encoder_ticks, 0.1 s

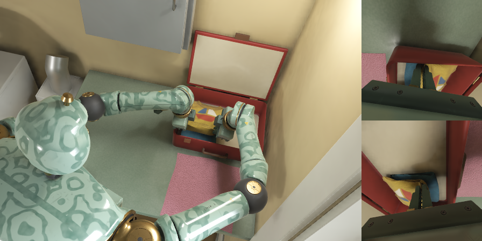R joints 98 37 -94 70 -98 77 78, 644 -200 71, 15 36 -92, -92 -29 -26, 4. L joints 84 -10 -67 56 84 -111 22, 603 -83 70, 27 -3 -96, 92 29 25, 7. Torso joints 252. Base. Camera -69 -374 1114, 53 24 -81, 52 -85 8
3167,2471,984,2849,928,2927,2939,4,3006,1929,1285,2687,3008,780,2299,7,252,0,0,2048

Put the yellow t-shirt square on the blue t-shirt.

3167,2474,981,2856,925,2930,2943,0,3005,1924,1286,2679,3014,776,2299,7,252,0,0,2048
